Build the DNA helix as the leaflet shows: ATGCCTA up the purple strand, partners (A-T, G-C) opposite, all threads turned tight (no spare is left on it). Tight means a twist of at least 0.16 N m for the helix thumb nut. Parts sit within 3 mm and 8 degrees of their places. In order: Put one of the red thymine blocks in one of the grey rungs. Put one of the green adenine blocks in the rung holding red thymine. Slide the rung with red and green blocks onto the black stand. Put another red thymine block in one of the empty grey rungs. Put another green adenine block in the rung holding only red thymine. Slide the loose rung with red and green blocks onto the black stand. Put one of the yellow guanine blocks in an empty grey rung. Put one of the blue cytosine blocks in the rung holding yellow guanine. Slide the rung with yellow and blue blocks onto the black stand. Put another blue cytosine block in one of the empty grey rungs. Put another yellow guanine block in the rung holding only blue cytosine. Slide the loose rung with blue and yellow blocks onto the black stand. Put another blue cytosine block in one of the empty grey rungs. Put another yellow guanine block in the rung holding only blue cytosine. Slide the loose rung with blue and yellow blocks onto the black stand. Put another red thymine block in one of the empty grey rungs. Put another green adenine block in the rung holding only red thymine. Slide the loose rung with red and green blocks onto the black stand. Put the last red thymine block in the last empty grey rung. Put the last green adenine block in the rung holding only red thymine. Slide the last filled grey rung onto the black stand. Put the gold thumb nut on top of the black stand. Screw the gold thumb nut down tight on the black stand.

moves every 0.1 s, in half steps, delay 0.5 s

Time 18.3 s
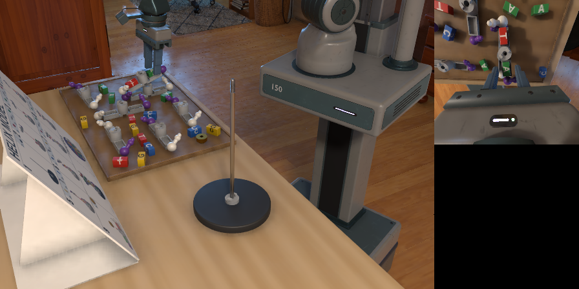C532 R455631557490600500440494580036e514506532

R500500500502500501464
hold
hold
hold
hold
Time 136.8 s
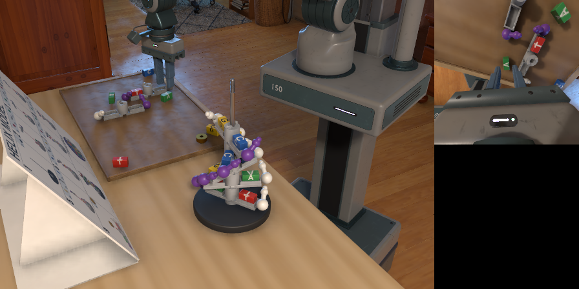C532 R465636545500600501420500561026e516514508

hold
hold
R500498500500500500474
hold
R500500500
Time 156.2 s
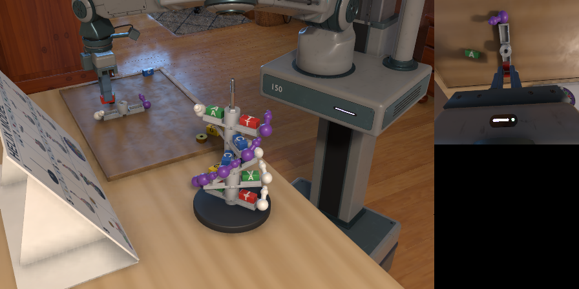C532 R431633522501600501546501411014e507554481

R502542501
R500530500
R500518500
R500512500
R500506500
hold
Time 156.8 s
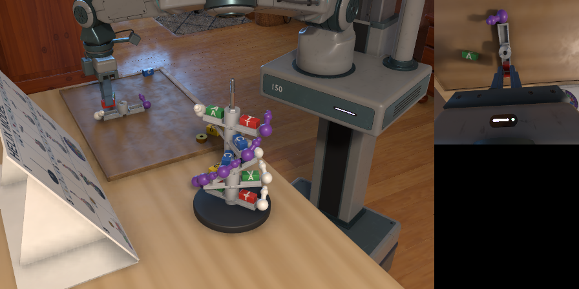C532 R431637522501600501546501411014e506556481

hold
R500500500500500500512
hold
hold
hold
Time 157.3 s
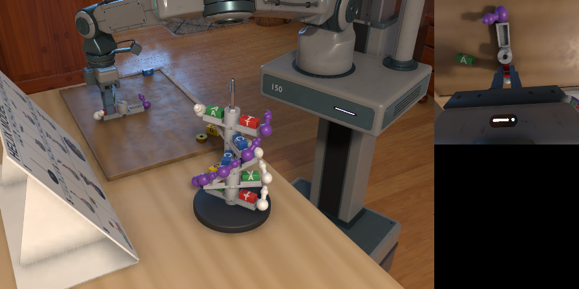C532 R431642522501600501546501411014e506558481

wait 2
R500478504500498500500e503496499
R497458510500488500500
R495454527500454500500
R494462546500422500500
R493478557500406500500e481466537
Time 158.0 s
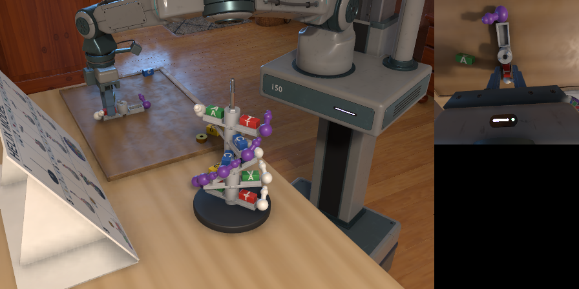C532 R431642522501600501546501411026e506558481

R493490557500402500500e478474538
R491502556500404500500e475480539
R491508556500410500500e474484541
R494512546500432500500e478492534
R496510534500460500500
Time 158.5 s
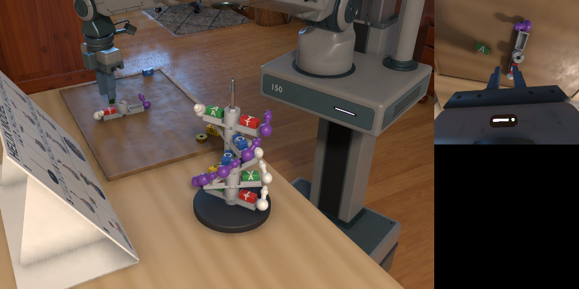C532 R430633529501600501578500437026e505552484

R499504520500482500500
hold
hold
R501502498500500500500
R500502500
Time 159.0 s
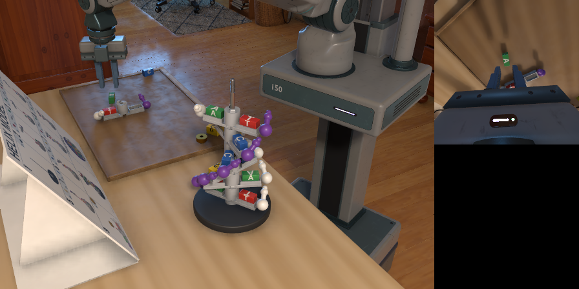C532 R428634542500600501600500508026e498547494

hold
hold
R500516500
R500534500
R500538500
R499530502
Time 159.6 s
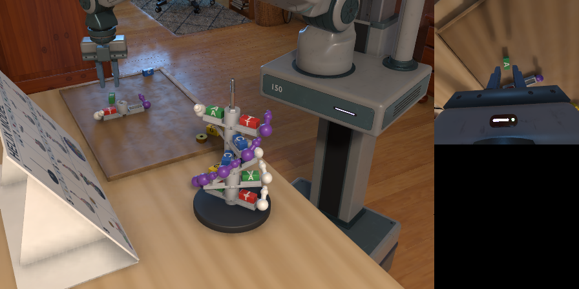C532 R428635544500600501599500513026e497546496

R500522500
R500514500
hold
R500500500
R500500500500500500474
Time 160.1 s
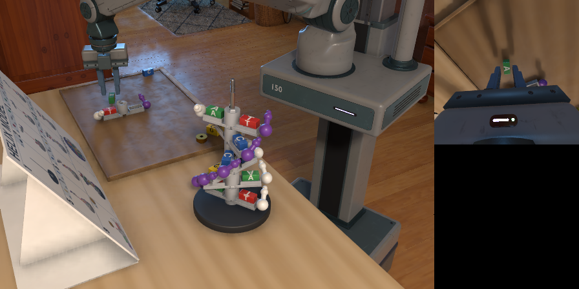C532 R428641544500600501599499513026e496549496

hold
hold
hold
hold
hold
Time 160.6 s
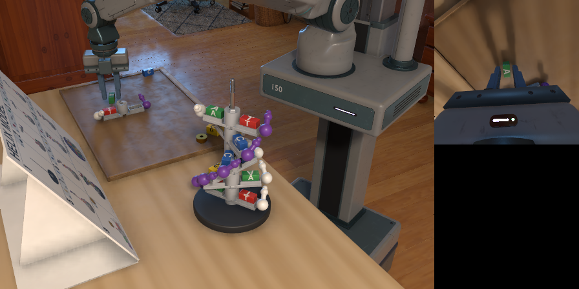C532 R428644544500600501599499512026e495551496

R504478497500498500500
R506458497500488500500e514478494
R514454489500456500500e521466495
R520462483500422500500e526454498
R526470480500406500500e527450500
R529478479500404500500e528450503
R529486479501404498500e527454505
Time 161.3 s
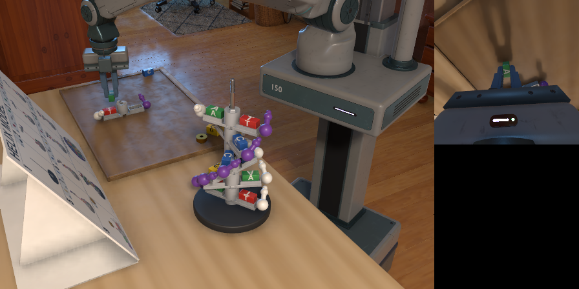C532 R428641544500600501599499514014e496550496

R528490476501404498500e526458507
R528494476500404500500e525458508
R530498477500404500500e524460510
R533502476500406500500e523462512
R532504474500412500500e522466514
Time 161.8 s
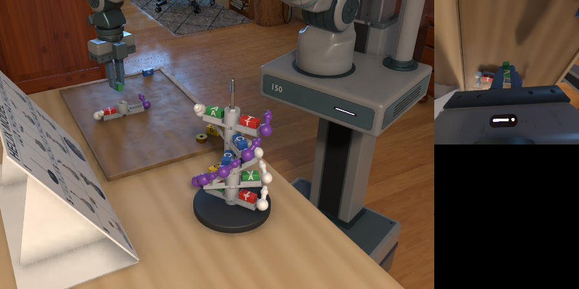C532 R434632539500600501563500578014e503538496

R527506478500432500500e518474509
R522506484500458500500
R512504490500480500500
hold
hold
